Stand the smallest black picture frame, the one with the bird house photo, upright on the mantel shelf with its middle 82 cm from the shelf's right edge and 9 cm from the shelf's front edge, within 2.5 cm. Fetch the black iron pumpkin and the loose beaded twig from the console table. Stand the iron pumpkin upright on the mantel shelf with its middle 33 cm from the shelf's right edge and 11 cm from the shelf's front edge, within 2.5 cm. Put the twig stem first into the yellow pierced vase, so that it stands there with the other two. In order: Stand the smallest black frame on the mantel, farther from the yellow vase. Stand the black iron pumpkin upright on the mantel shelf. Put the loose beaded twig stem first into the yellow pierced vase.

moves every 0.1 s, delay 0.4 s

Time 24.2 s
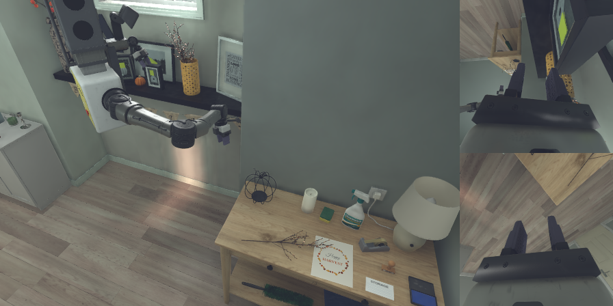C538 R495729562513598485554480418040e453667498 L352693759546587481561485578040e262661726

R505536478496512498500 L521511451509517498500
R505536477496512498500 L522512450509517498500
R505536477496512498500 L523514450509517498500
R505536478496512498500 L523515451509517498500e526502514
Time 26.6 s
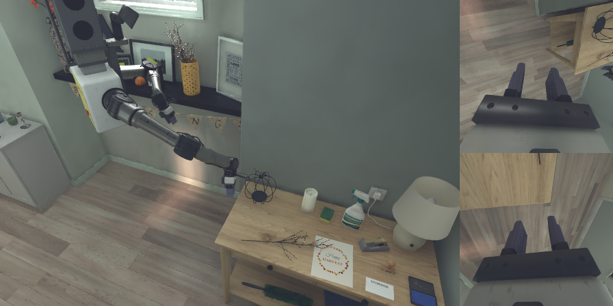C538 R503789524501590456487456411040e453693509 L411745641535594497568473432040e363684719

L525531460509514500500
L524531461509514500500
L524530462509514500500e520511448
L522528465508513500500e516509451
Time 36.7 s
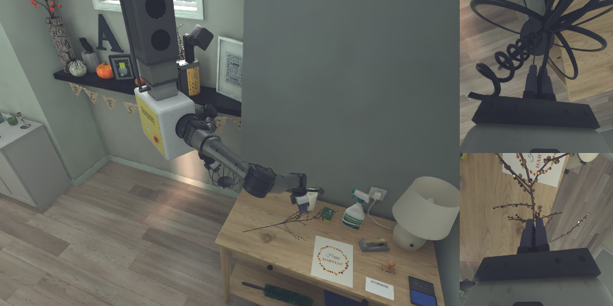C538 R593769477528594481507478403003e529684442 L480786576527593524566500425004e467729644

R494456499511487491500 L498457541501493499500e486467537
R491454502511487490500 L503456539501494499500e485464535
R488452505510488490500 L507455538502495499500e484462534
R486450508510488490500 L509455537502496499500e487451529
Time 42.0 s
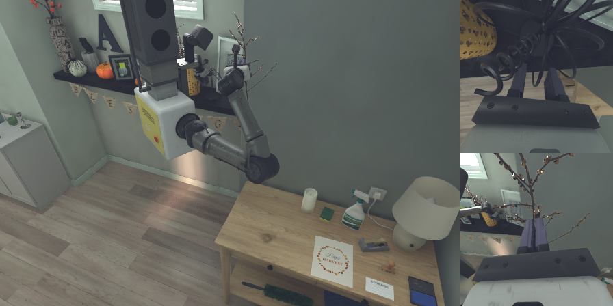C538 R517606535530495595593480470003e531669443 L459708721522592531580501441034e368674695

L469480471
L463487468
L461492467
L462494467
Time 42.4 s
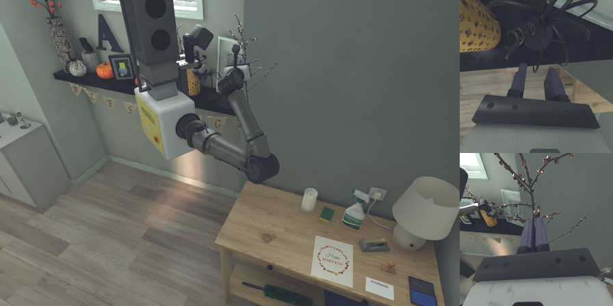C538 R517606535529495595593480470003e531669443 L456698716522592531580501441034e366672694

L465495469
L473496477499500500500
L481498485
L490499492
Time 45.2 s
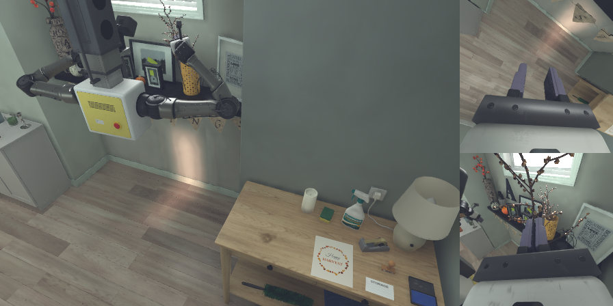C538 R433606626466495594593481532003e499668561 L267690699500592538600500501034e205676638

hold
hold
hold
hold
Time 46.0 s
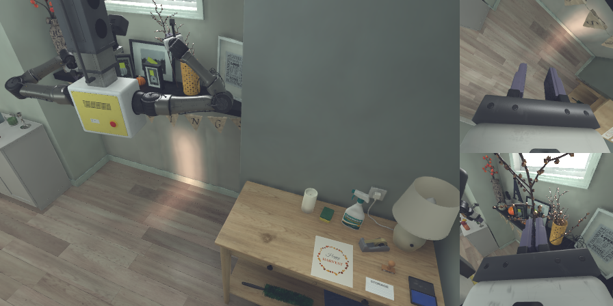C538 R424605633461495592591481537003e494669573 L255690697497593538600500506034e196676632

R526495542502495500500
R527495544502495501500
R528495545502495501500
R528495545502495500500
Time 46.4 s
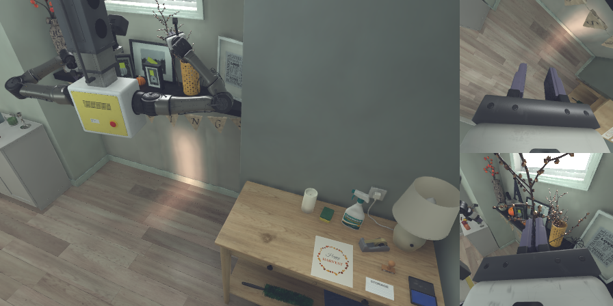C538 R428605639459494591590480540003e494670573 L255690697497593538600500506034e196676632

R528495545502495500500
R527494545502495500500
R527494545501495500500
R527494545502495500500
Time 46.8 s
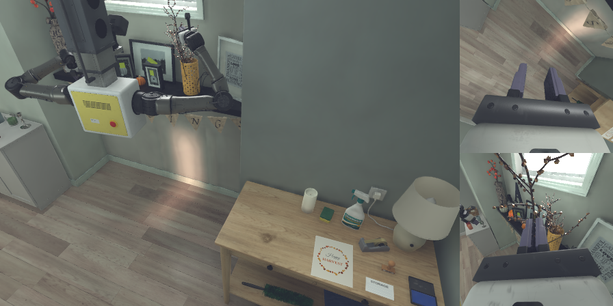C538 R439603657451492587586480546003e495674585 L255690697497593538600500506034e196676632

R528494544502495501500
R528495545502495501500
R528495545502495500500
R528494545502495500500
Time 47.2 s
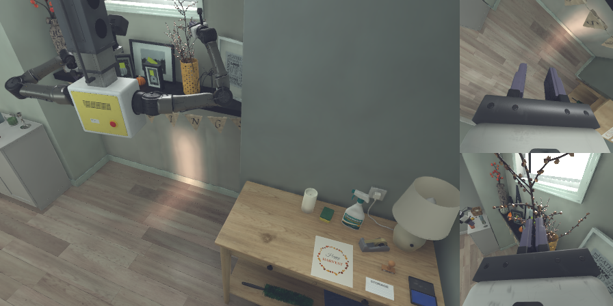C538 R451600677445490583582478553003e492677603 L255690697497593538600500506034e196676632

R526493545501495500500
R523494546501495500500
R514494547502495500500
R503495546502496501500
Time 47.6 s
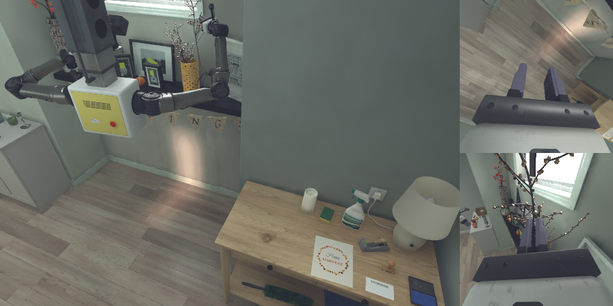C538 R463598696438488577578477559003e487675621 L255690697497593538600500506034e196676632

R489496539501497501500
R479498530500498500500
R472499523
R468499518501500500500
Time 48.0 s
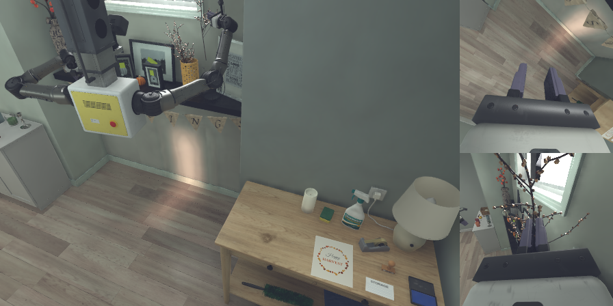C538 R472596715431486571572476565003e476665637 L255690697497593538600500506034e196676632

R466500514
R466501511
R472501509
R479500506
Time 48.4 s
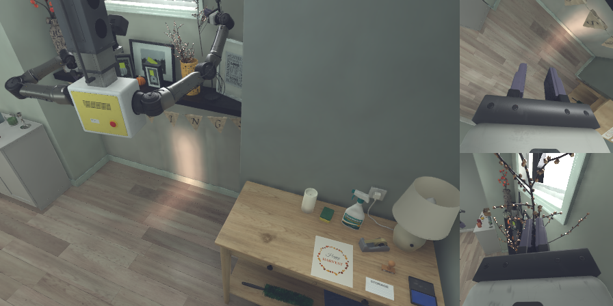C538 R465595729429485569570475567003e467658646 L255690697497593538600500506034e196676632

R488500503
hold
hold
hold
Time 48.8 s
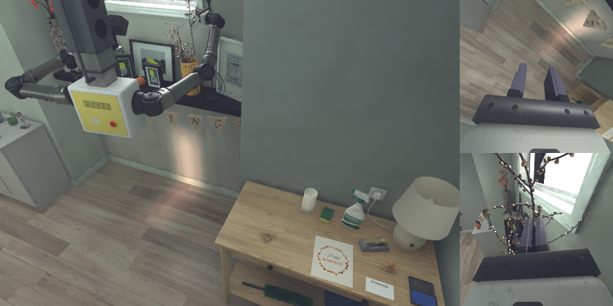C538 R451596735429485569570475567003e464662650 L255690697497593538600500506034e196676632

hold
hold
R502499500
hold
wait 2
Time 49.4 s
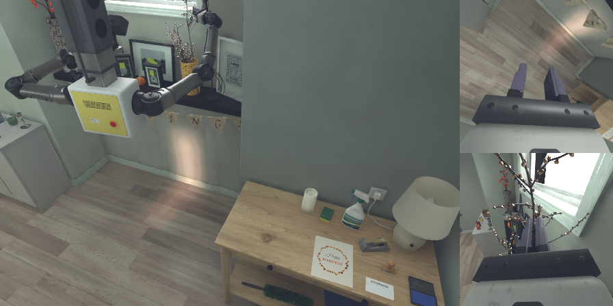C538 R448596735429484569570475567003e464662650 L255690697497593538600500506034e196676632

R499509500
R499519500
R500531501
R499538502500499501500
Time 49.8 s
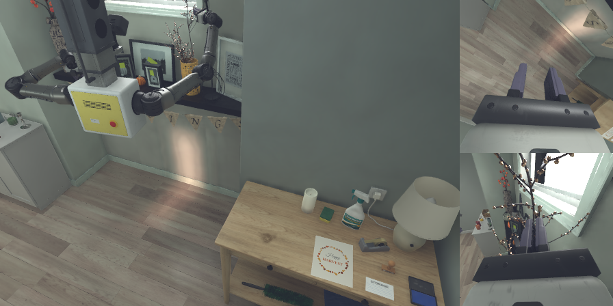C538 R449595735429484569570475567003e464662650 L255690697497593538600500506034e196676632

R500542504500499502500
R501543505500499502500
R501543506500500502500
R501542506500500502500
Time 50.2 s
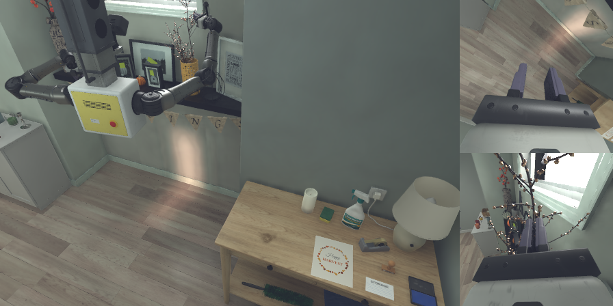C538 R448605736429484569570475567003e466669649 L255690697497593538600500506034e196676632

R501538505500499502500
R501533504500499502500
R501529504
R500526504500500501500
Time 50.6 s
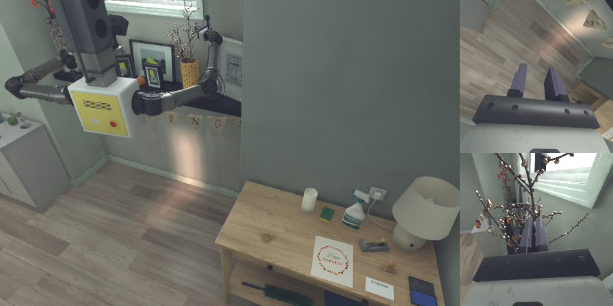C538 R448623738429482568571477567003e468684647 L255690697497593538600500506034e196676632

R500525504500499502500
R500524503
R500525504501499501500
R500524504501498500500
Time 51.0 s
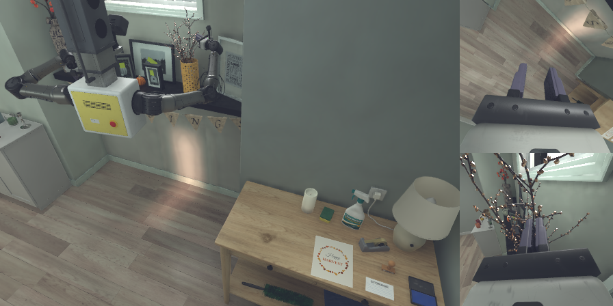C538 R449637740429480568571479568003e468695645 L255690697497593538600500506034e196676632

R499520505500496499500
R499513504500496498500
R499509503500496498500
R498508502500496498500
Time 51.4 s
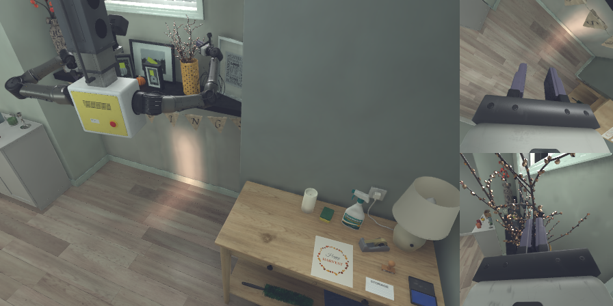C538 R449647741429478567570480568003e467702644 L255690697497593538600500506034e196676632

R498506503500496498500
R499505503500496498500
R499505503500497498500
R499506502500497498500
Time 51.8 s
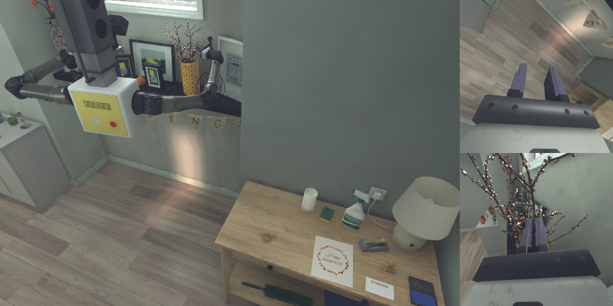C538 R449653743424480562565478573003e465703646 L255690697497593538600500506034e196676632

hold
hold
hold
hold
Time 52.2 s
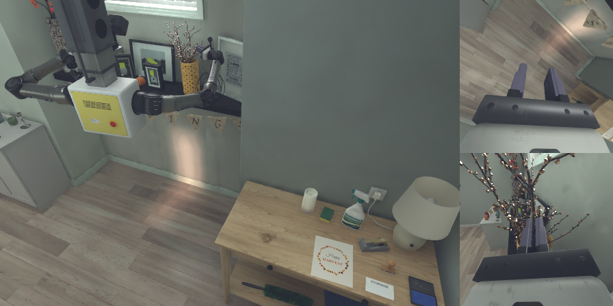C538 R448655744421482558561476576003e463702648 L255690697497593538600500506034e196676632

R500500500500500500528
hold
hold
hold
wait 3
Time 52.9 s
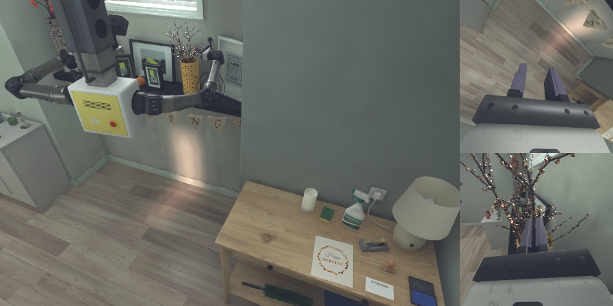C538 R448656744420483557560476577003e463701648 L255690697497593538600500506034e196676632

hold
hold
hold
hold
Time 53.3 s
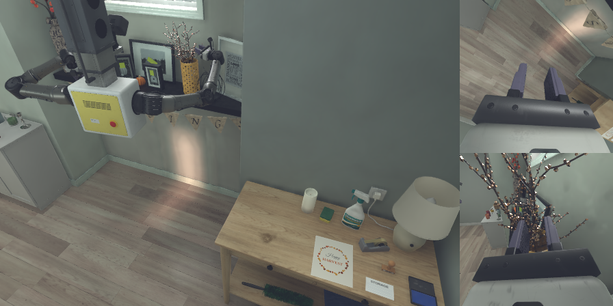C538 R448656744420483557560476577031e463701648 L255690697497593538600500506034e196676632

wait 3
R503499498
R509498493
R515497488
R519496484
R521495481
R522494479500501500500
R523491476500502500500
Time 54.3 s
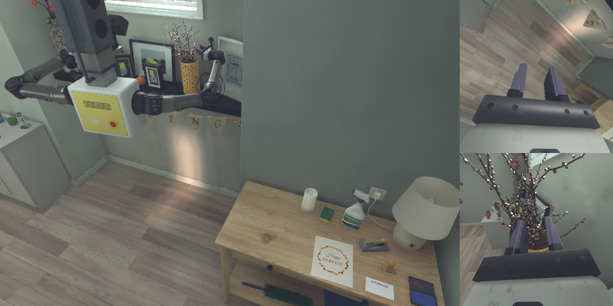C538 R450655742420483557560476577031e464701648 L255690697497593538600500506034e196676632

R525488471500503500500
R523488472500503500500
R517492478500502500500
R510495487500501500500
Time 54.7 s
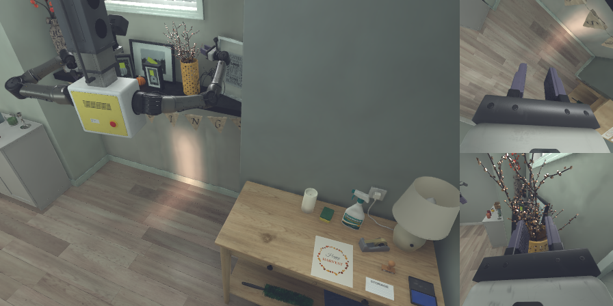C538 R459653734420483558560476576031e469701642 L255690697497593538600500506034e196676632

R504497495
hold
hold
hold
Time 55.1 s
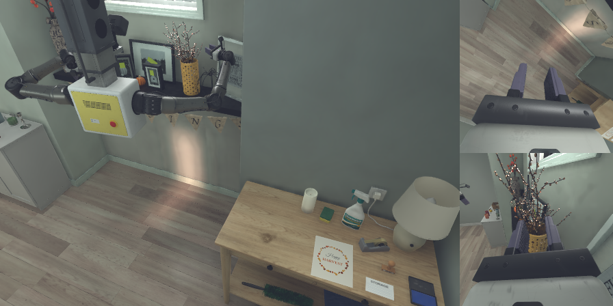C538 R468649723423483561563476574031e476702633 L255690697497593538600500506034e196676632

hold
hold
hold
hold
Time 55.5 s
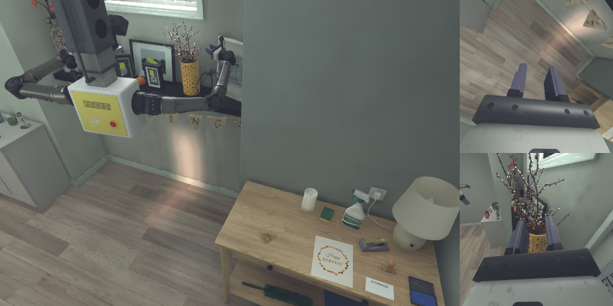C538 R468648723423483561563476574031e476702632 L255690697497593538600500506034e196676632

hold
hold
hold
hold
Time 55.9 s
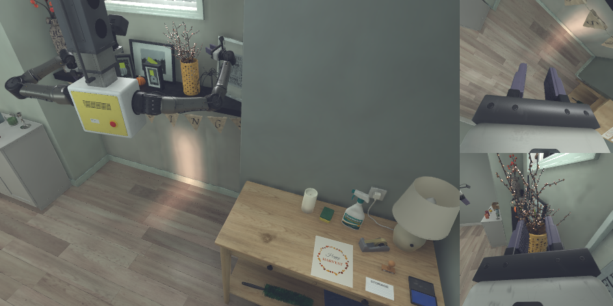C538 R468648723423483561563476574031e476702632 L255690697497593538600500506034e196676632

hold
hold
hold
hold
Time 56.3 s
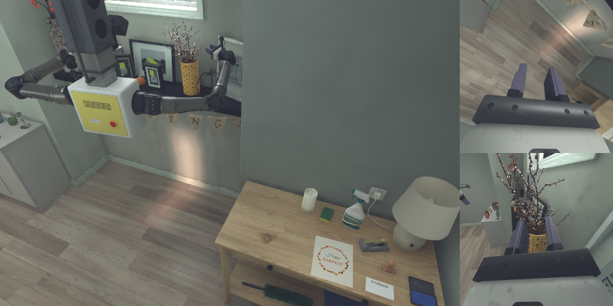C538 R468648723423483561563476574031e476702632 L255690697497593538600500506034e196676632

done
